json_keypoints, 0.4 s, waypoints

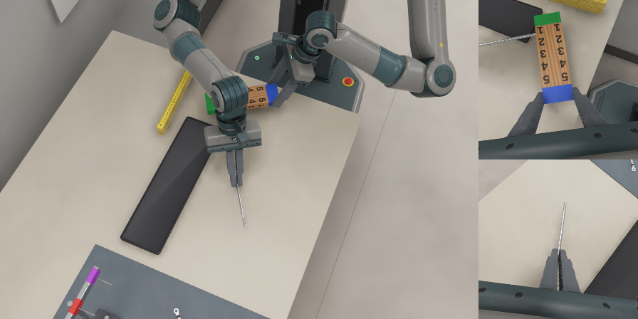R 789 2 46, 34 17 -92, 48 -88 2, 5. L 505 18 50, 17 -34 -93, -89 -45 0, 59. Camera 1353 200 1289, -44 -15 -88, -32 95 0
{"right": {"points": [748.1, -18.3, 156.6, 783.4, 12.8, 45.5, 795.2, -8.9, 45.9]}, "left": {"points": [484.2, 58.3, 161.5, 469.4, 0.1, 50.2, 540.1, 36.0, 50.3]}}

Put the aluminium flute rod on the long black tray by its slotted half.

{"right": {"points": [790.7, 2.2, 163.1, 827.9, 30.7, 52.2, 837.6, 13.0, 52.8]}, "left": {"points": [484.7, 58.9, 161.2, 474.5, 2.6, 50.2, 536.3, 34.0, 50.2]}}
